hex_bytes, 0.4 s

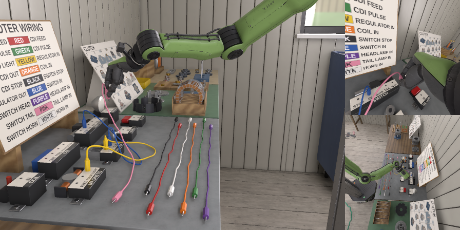R -207 216 1015, -41 91 -3, -50 -20 84, 0, tips 13 36 124, 16 58 126, 6 45 63, -10 43 56. Base. Camera 358, 0 28 96, 100 0 0

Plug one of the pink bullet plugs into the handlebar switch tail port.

9798809768E49B2A97FFF800800800800800800800800800800800800800800800
